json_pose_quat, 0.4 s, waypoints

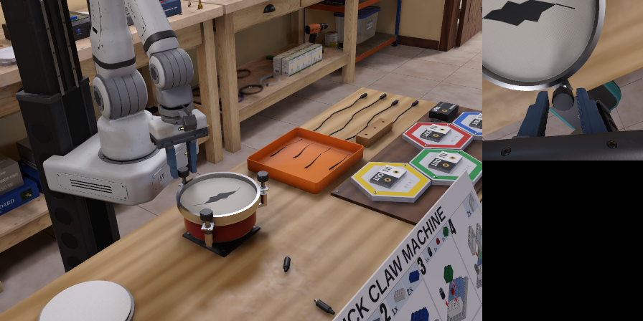R 318 -172 125, 0 0 -100, -63 -77 0, 32. Base. Camera 823 -1017 673, -35 80 -48, 93 37 -5
{"arm": {"position": [0.318, -0.172, 0.125], "rotation": [0.001, 0.942, -0.336, -0.001], "gripper": 0.032}, "base": [0.000, 0.000, 0.000]}

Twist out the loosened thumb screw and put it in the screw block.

{"arm": {"position": [0.317, -0.172, 0.125], "rotation": [0.001, 0.693, -0.721, -0.001]}}
